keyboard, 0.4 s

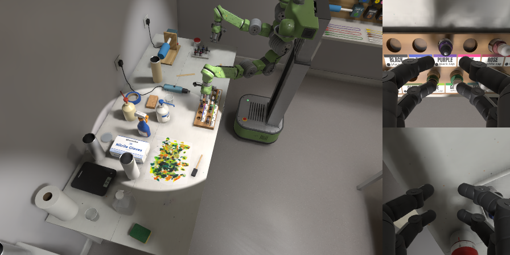R 220 1232 1782, -1 100 0, -59 -1 -81, 28, tips 19 -22 147, 18 22 147, -18 22 147, -18 -22 147. L 106 1210 1088, -3 100 3, 25 -2 97, 28, tips 19 22 147, 18 -22 146, -18 -22 146, -18 22 146. Base. Camera 1328, 1 82 58, 100 -1 0

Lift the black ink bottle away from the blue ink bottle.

R> a24 r4 s25 q43 x1 L> r1 s1 x1
